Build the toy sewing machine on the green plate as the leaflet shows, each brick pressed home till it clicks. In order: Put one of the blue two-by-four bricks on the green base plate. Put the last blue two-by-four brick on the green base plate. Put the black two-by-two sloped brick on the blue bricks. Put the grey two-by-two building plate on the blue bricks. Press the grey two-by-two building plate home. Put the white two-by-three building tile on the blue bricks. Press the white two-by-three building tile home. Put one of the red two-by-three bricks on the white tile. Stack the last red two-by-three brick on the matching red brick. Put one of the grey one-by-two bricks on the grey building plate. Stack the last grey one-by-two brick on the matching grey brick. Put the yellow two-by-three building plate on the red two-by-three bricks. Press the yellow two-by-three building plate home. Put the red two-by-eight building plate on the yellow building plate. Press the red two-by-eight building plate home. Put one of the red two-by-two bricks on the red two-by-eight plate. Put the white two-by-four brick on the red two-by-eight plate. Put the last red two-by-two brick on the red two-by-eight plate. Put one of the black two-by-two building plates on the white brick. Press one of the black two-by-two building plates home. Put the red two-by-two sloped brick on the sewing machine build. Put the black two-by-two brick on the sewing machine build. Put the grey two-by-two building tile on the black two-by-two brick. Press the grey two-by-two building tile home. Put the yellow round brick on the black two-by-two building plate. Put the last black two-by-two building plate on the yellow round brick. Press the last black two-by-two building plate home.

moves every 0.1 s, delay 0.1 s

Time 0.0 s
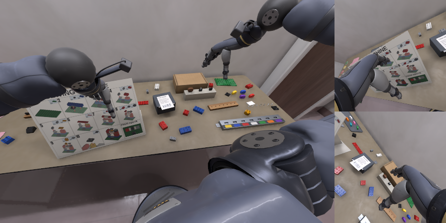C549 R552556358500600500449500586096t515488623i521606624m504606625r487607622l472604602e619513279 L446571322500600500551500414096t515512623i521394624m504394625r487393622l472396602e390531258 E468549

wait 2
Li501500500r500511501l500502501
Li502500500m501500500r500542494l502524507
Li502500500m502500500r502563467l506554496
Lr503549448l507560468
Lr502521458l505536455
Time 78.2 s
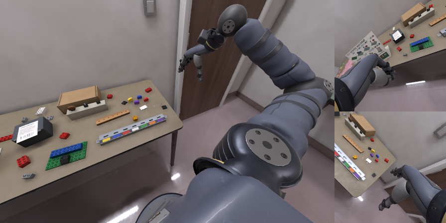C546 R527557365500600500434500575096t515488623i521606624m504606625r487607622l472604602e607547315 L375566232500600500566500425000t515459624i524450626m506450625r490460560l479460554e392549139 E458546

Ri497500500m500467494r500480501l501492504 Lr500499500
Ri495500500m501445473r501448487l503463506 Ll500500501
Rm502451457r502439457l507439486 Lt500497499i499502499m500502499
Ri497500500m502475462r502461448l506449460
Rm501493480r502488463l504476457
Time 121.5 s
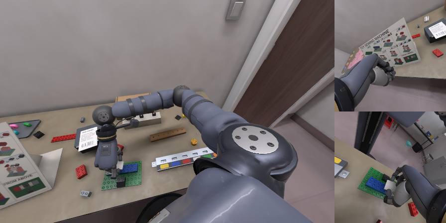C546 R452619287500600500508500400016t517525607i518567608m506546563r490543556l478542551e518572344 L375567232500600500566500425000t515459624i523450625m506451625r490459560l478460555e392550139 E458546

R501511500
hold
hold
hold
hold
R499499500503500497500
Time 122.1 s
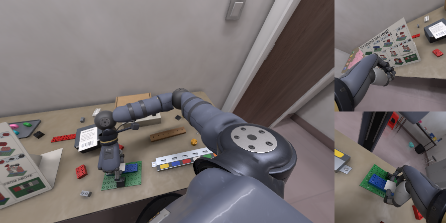C546 R452623287500600500511500401016t517525607i518567608m506546563r490543556l478542551e517575343 L375567232500600500566500425000t515459624i523450625m506451625r490459560l478460555e392550139 E458546

R499499499507501493500
R499499498509502492500
R499499498509502492500e482488497
R500499499508502492500
R500499499508502492500
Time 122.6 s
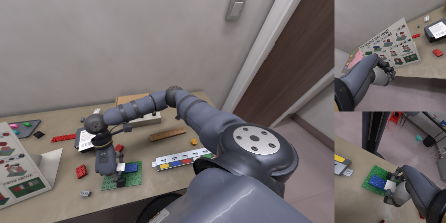C546 R452622287513598513509512401016t517525607i518567608m506546563r490543556l478542551e510571342 L375567232500600500566500425000t515459624i523450625m506451625r490459560l478460555e392550139 E458546

R500499499509501492500
R499499499509501492500
R499500499508502492500
R500500499508502492500
R500500499509502492500
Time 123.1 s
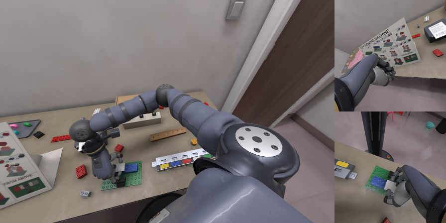C546 R452622287529592528509526404016t517525607i518567608m506546563r490543556l478542551e500567338 L375567232500600500566500425000t515459624i523450625m506451625r490459560l478460555e392550140 E458546

R500500499508501492500
R499506499505501495500
R499511500
R500510500
R500506500
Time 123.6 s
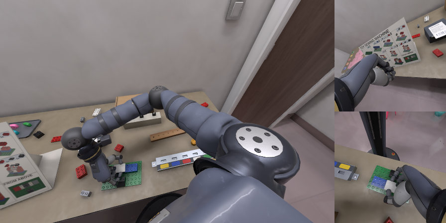C546 R452624287538586535510534406016t517525608i518566608m506546563r490543556l478542551e494566335 L375567232500600500566500425000t515459624i523450625m506451625r490459560l478460555e392550140 E458546

hold
R500506501t501511494i501491497
hold
hold
hold
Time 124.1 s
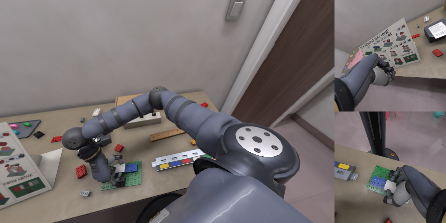C546 R452624287537586534510533406016t518524608i518566607m506546563r490543556l478542551e494567335 L375567232500600500566500425000t515459624i523450625m506451625r490459560l478460555e392550140 E458546

R501502501
R501499501
R501498500501499500500
hold
R500502499501499500500
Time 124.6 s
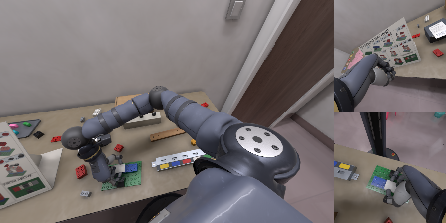C546 R452624287537586535510533406015t518525607i518567609m506546563r490543556l478542551e494566335 L375567232500600500566500425000t515459624i523450625m506451625r490459560l478460555e392550139 E458546

R500506500e499500499
R500507500e498498499
R500508500e499501499
R500508501
R500508501
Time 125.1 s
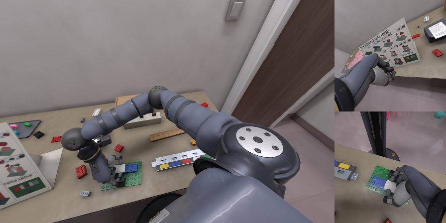C546 R452625287537586535511533406016t518524607i519566608m506546563r490543556l478542551e493566335 L375567232500600500566500425000t515459624i523450625m506451625r490459560l478460555e392550140 E458546

hold
hold
hold
R501503501
R501499501
R501499500502499500500
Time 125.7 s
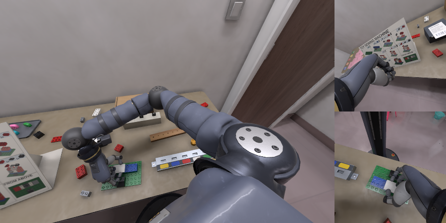C546 R452624287537587534511532406016t518525608i518566608m506546563r490543556l478542551e494566335 L375567232500600500566500425000t515459624i523450625m506451625r490459560l478460555e392550140 E458546

R501501500501499501500
R500505500500499501500t499510496i501489495
R499509500
R499510500
R499511501
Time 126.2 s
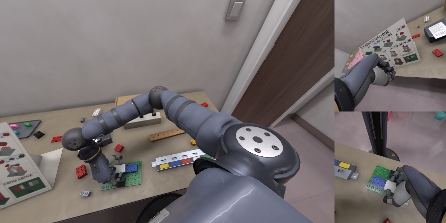C546 R452625287536587535512532406016t518525608i518566608m506546563r490543556l478542551e494567335 L375566232500600500566500425000t515459624i523450625m506451625r490459560l478460555e392550140 E458546

hold
R499510502
hold
hold
hold
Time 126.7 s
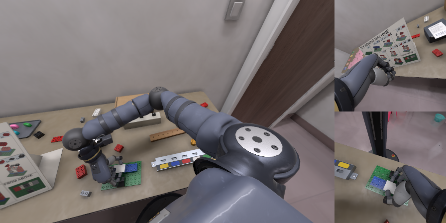C546 R452625286535588533513531406016t518523609i519564606m506546563r490543556l478542551e494567335 L375567232500600500566500425000t515459624i523450625m506451625r490459560l478460555e391550140 E458546

R499504502
R499500502
R499499502503499499500
R500500501502496499500
R500503501
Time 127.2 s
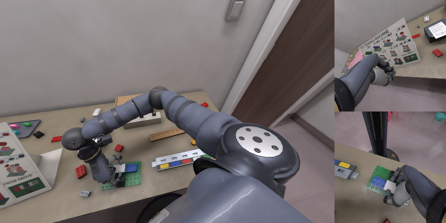C546 R452624287535587535514532406016t517524609i517565608m506546563r490543556l478542551e494567334 L375567232500600500566500425000t515459624i523450625m506451625r490459560l478460555e392550139 E458546

R500505501
hold
hold
hold
hold
hold
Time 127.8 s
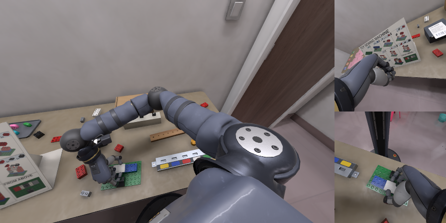C546 R452625287535587536516532407016t517524608i518565608m506546563r490543556l478542551e493567334 L375567232500600500566500425000t515459624i523450625m506451625r490459560l478460555e392550140 E458546

R500501501
R500499501
R500499501501502500500i502490495
R500500501501503500500
R500503500t500510496
R499506500
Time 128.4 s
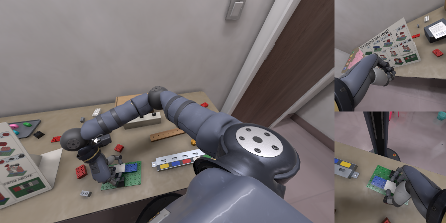C546 R452624287536586536514533407016t517524608i518566608m506546563r490543556l478542551e493566334 L375567232500600500566500425000t515459624i523450625m506451625r490459560l478460555e392550139 E458546

R499508500
R500508501
R500508501
hold
Rt500513493i500493499
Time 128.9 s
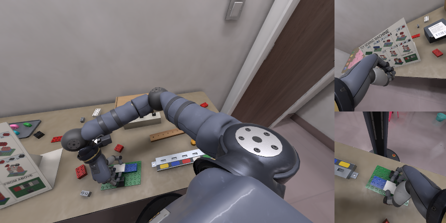C546 R452625287536587534514531406016t518522610i519563605m506546563r490543556l478542551e493567334 L375567232500600500566500425000t515459624i523450625m506451625r490459560l478460555e392550140 E458546

hold
hold
R499503502
R499500502
R500500501502499500500
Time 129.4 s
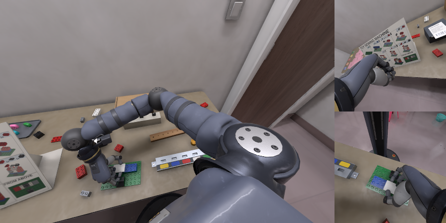C546 R452625287536587534514531406016t518523609i518564607m506546563r490543556l478542551e493567334 L375567232500600500566500425000t515459624i523450625m506451625r490459560l478460555e392550140 E458546

R500501500
R500503499501499501500t500510495i501490495
R500505500
R500505500
hold
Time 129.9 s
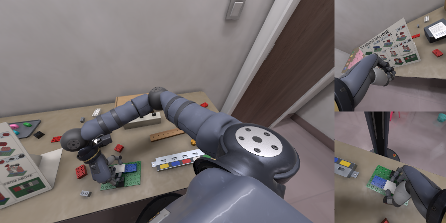C546 R452625287534587535515532406016t518524609i517565608m506546563r490543556l478542551e493567334 L375566232500600500566500425000t515459624i523450625m506451625r490459560l478460555e392550140 E458546

hold
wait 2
R500502501
R500499501
R500498500502499500500
R500498500
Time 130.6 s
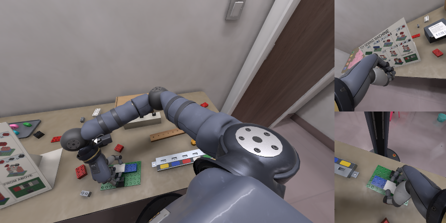C546 R452624287534587536515532407016t518524609i517565607m506546563r490543556l478542551e494567334 L375567232500600500566500425000t515459624i523450625m506451625r490459560l478460555e392550139 E458546

R499502500501499500500
R499506500i502490495e498498499
R500506500e499501499
R500507500500500500500e500503499
R500507500
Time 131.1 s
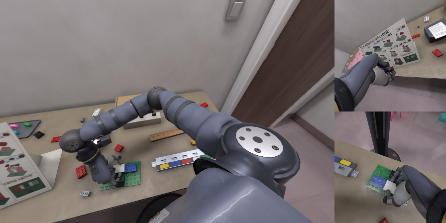C546 R451625287533587537517533407016t518523609i518564607m506546563r490543556l478542551e492566334 L375567232500600500566500425000t515459624i523450625m506451625r490459560l478460555e392550140 E458546

hold
R500506501
Rt498512494
hold
hold
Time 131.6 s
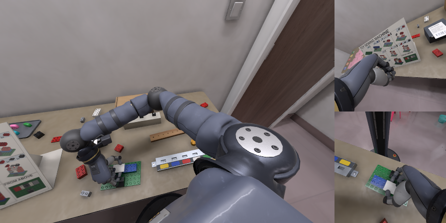C546 R451625287533587535517531407016t518523610i519563605m506546563r490543556l478542551e493567334 L375567232500600500566500425000t515459624i523450625m506451625r490459560l478460555e392550140 E458546

R500503501
R500500500t500509496i501494498
R500500500t500503499i500498499
Rt500499500i500501500
Rt500497500i500502500
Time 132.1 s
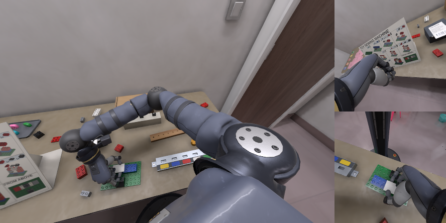C546 R451625287534587536517532407017t517523610i519564606m506546563r490543556l478542551e493567334 L375567232500600500566500425000t515459624i523450625m506451625r490459560l478460555e392550139 E458546

Rt500496500i500504500
Rt500495500i500505500
Rt499497498i498509501m500499505r500498504l501498503
Rt499500497i497510502m500498507r500499504l500499503
Ri497510503m500498507r500500505l500499504
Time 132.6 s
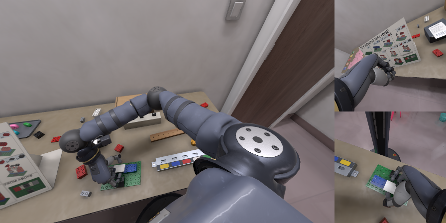C546 R451625287534587537517533407025t516517608i518570606m506545566r490541558l478541553e493566334 L375567232500600500566500425000t515459624i523450625m506451625r490459560l478460555e392550139 E458546

Rt500502499i497507502m500500506r500499505
R500501500499500501500m500500504r500499505
R501500501495499504500i498505502m500500503r500498503l500500502
R502499501490498508500r500500502
R502498502488498511500
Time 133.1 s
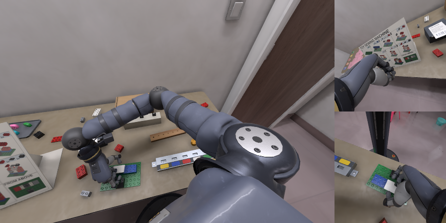C546 R451625287529590532517528406026t516519607i516578608m506543574r490540565l478540557e495567335 L375567232500600500566500425000t515459624i523450625m506451625r490459560l478460555e392550139 E458546

R502497503487498512500i499499500l501499502
R502498502487498511500i500496499
R502498502487498511500
R502498502487498511500i500497499
R501498504487498510500
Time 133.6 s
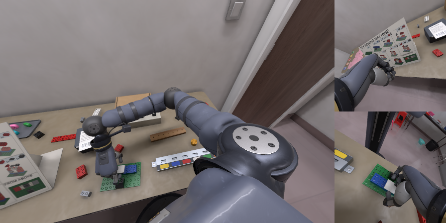C546 R451624287508599510516508402025t516519607i516575608m506543574r490541566l479539559e508572341 L375567232500600500566500425000t515459624i523450625m506451625r490459560l478460555e392550139 E458546

R493499514492498506500i500499500e511502504
R486501523
R488503517500500500500
R495506506
R500508500
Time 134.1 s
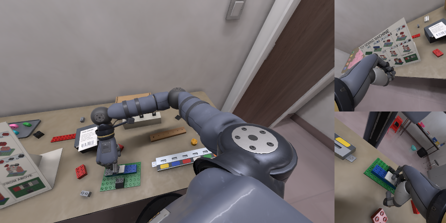C546 R447624294500600500518500402024t516520607i516574608m506543574r490541566l479539559e513573342 L375567232500600500566500425000t515459624i523450625m506451625r490459560l478460555e392550139 E458546

R501508499
R501509500
R501511500
R501513501
R501514501i499502503
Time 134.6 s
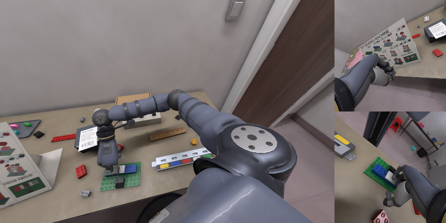C546 R447627293500600499518499402023t516520607i517572605m506543574r490541566l479539559e513575342 L375567232500600500566500425000t515459624i523450625m506451625r490459560l478460555e392550140 E458546

R501513502i499503505
hold
Ri498504507
Ri498505508
hold
Ri498506508
Ri498507508
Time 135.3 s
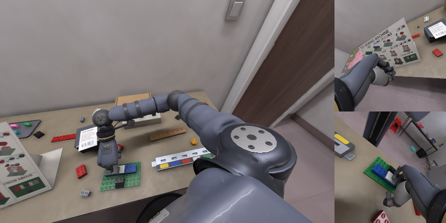C546 R447627293500600498518498402022t516520607i517572605m506543574r490541566l479539559e512576342 L375566232500600500566500425000t515459624i523450625m506451625r490459560l478460555e392550140 E458546

Ri498508509
R501511503
R501502503
R501492504i498509508
R501485502
R500480500i499505501e500486504
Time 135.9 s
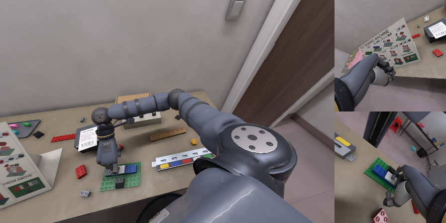C546 R447624294500600499518499402025t516520607i516576612m506543574r490541566l479539559e513575342 L375566232500600500566500425000t515459624i523450625m506451625r490459560l478460555e392550139 E458546

R500475499i501496496
R500473500i501494495
R500479501i501495496
R500486500
R501493500i500499499
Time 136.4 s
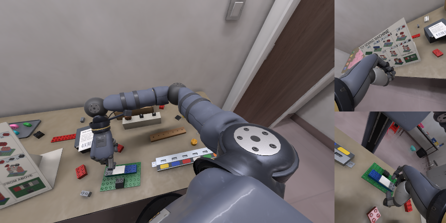C546 R447612294500600500518500402024t516519607i516575608m506543574r490541566l479539559e513568343 L375567232500600500566500425000t515459624i523450625m506451625r490459560l478460555e392550139 E458546

R500497500
hold
hold
hold
Rt501498504i500503506m500500505
Rt503490512i501513514m499505522
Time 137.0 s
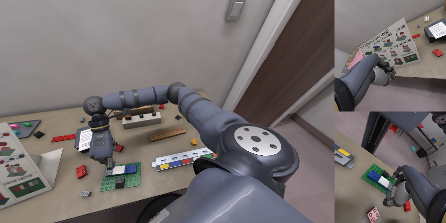C546 R447611294500600500518500402024t516520607i516574608m506543574r490541566l479539559e512568343 L375567232500600500566500425000t515459624i523450625m506451625r490459560l478460555e392550139 E458546

Rt501480516i503524515m498528543
Rt498473511i507522509m500552542
Rt498479504i506515502m501554525
Rt498489499i504506500m502533506
Ri502503499m501515500
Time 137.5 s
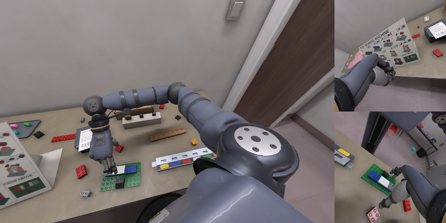C546 R447611294500600500518500402096t516489624i523604625m506597626r490541566l479539559e512568343 L375567232500600500566500425000t515459624i523450625m506451625r490459560l478460555e392550139 E458546

Ri501501500
hold
hold
hold
R502485501500507500500t500513501i500492501m500491500
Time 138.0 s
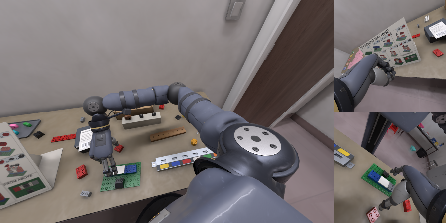C546 R447611294500600500518500402096t515488623i524606624m506606625r490541566l479539559e512568343 L375567232500600500566500425000t515459624i523450625m506451625r490459560l478460555e392550139 E458546

R503469502500513500500t500517501i500488501m500488500
R508462506500516500500t500515501i500487500m500488500
R513462510500518500500t500513500i500489500m500488500e527481511
R519466515499519500500t500512500i500488500m500488500e535480511
R524473520500518500500t500506500i500488500m500488500
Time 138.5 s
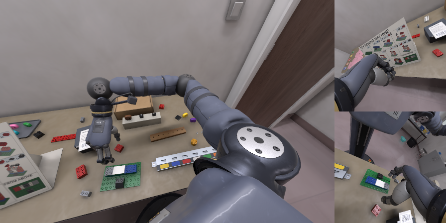C546 R451596296500600500495500400068t515507624i524590625m506591625r490541566l479539559e521561347 L375567232500600500566500425000t515459624i523450625m506451625r490459560l478460555e392550139 E458546

R528481524500518500500t500504500i500495500m500495500
R531488526500518500500t500502500i500496500m500495500
R532493527499518500500t500503500i500498500m500498500
R533498527499518499500t500501500m500498500
R533500528500518499500t500505500i500497500m500497500e553495491
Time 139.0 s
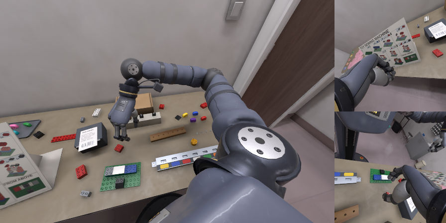C546 R466586309499600500461500408048t515515624i524578625m506579625r490541566l479539559e547556350 L375567232500600500566500425000t515459624i523450625m506451625r490459560l478460555e392550139 E458546

R533500528500518500500t499500500i500499500m500499500e554493487
R533500527500518500500t500499500e552493484
R534501527500518499500t500498500i500501500
R533500528500518499500
R533500528500518500500
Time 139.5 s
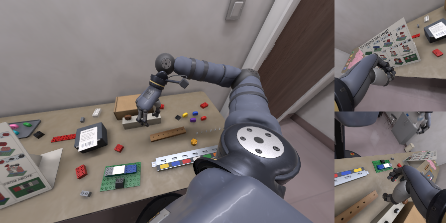C546 R486586325500600500429500429046t515516624i524577625m506578625r490541566l479539559e576553341 L375567232500600500566500425000t515459624i523450625m506451625r490459560l478460555e392550139 E458546

R533500527501517500500
R533499527501517500500
R532500527500518500500
R532500528500518500500
R533500528500518499500
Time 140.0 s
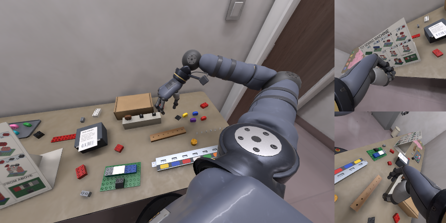C546 R505586340499600500410499457046t515516624i524577625m506578625r490541566l479539559e597548327 L375567232500600500566500425000t515459624i523450625m506451625r490459560l478460555e392550139 E458546

R533500528500518499500
R533500527500518500500e520496476
R533500527500518500500
R533500528500518500500
R533500527500518499500
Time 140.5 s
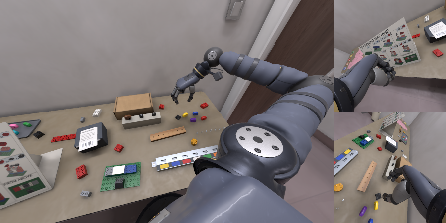C546 R523586355499600500400499490046t515516624i524577625m506578625r490541566l479539559e608545313 L375567232500600500566500425000t515459624i523450625m506451625r490459560l478460555e392550139 E458546

R533500527501518499500
R533500528501518500500
R533500528500518500500
R533500527500518500500
R533501527500518499500
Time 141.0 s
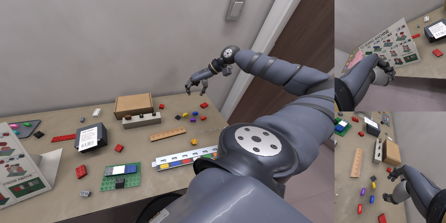C546 R540586369499600500402500522046t515516624i524577625m506578625r490541566l479539559e612542305 L375567232500600500566500425000t515459624i523450625m506451625r490459560l478460555e392550139 E458546

R533502527500518499500
R532505527501518500500
R531510526501519500500
R529517524500518500500
R525524521500518500500
